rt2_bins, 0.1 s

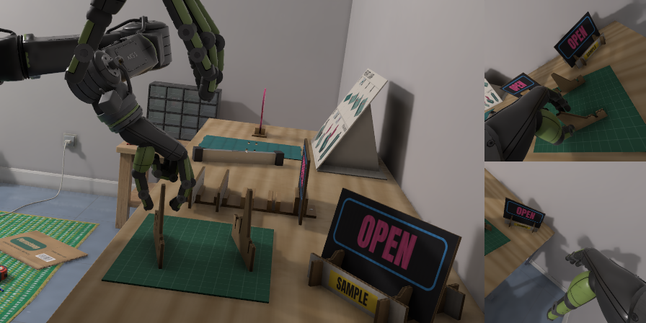R 404 -431 325, 0 0 -100, 100 0 0, 96, tips 15 -12 123, 21 106 124, 4 106 125, -13 107 122, -28 104 102. L 417 -30 87, 7 -2 -100, -98 -19 -7, 26, tips 14 -26 124, 23 -67 125, 7 -67 125, -10 -40 61, -22 -41 54. Base. Camera 454 -1019 392, 8 97 -22, 99 -6 11

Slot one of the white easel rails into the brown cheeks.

0 128 128 128 128 128 128 0 128 128 128 128 128 128 128 128 128 128 128 128 128 128 128 128 128 128 128 128 128 187 128 128 128 128 128 128 128 128 128 128 128 128 128 128 128 128 128 128
